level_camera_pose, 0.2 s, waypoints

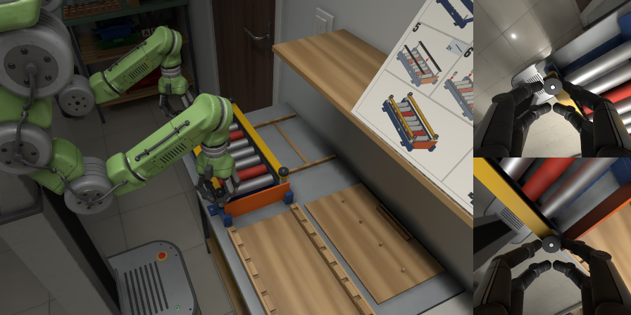R -80 688 595, -2 100 -7, 95 0 -30, 28, tips 18 -22 147, 18 21 147, -18 8 142, -18 -9 142. L -232 688 964, -2 100 -7, 98 1 -20, 29, tips 19 23 147, 18 -22 146, -18 -8 142, -18 9 142. Base. Camera 799, -3 68 73, 100 5 0
R480672399498600493595500470028t500500500i500500500m500500500r500500500 L442672491498600493598501480029t500500500i500500500m500500500r500500500 B500500500

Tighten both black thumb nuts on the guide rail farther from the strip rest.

R480672399498600493595500470039t500493500i500506500m500514503r500486503 L442672491499600493598500480040t500506500i500494500m500485503r500514503
